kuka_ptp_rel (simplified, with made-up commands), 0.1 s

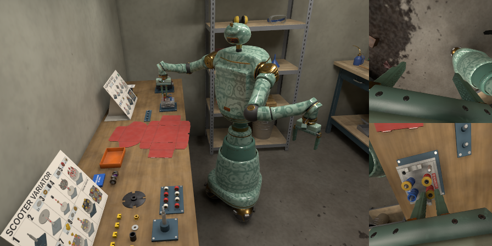R joints -8 66 24 114 121 -134 7, 337 -493 114, 2 1 -100, 82 -57 1, 20. L joints 69 14 95 120 64 132 0, 153 574 83, 0 0 -100, 0 -100 0, 110. Torso joints 348. Base. Camera 1354 1135 832, -53 -72 -46, -79 61 -4

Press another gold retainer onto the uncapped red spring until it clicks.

R: PTP_REL {A1 -0.34, A2 -0.24, A3 0.26, A4 0.18, A5 -0.19, A6 0.03, A7 -0.08}
R: GRIP(0.3)
L: PTP_REL {A1 0.06, A2 0.00, A3 -0.02, A4 0.06, A5 -0.05, A6 -0.01, A7 -0.06}
